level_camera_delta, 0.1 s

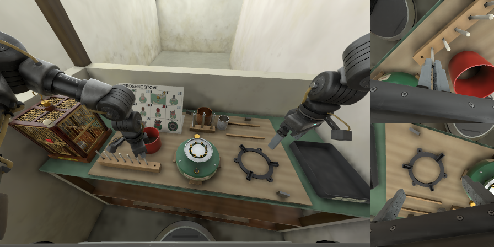R 359 358 269, 0 100 1, -94 0 -35, 110. L -193 496 296, 0 100 0, -49 0 87, 6. Base. Head 0 45. Camera 651, 0 71 70, 100 0 0

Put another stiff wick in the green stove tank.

R500500500 L510458501500500500494 B500500500
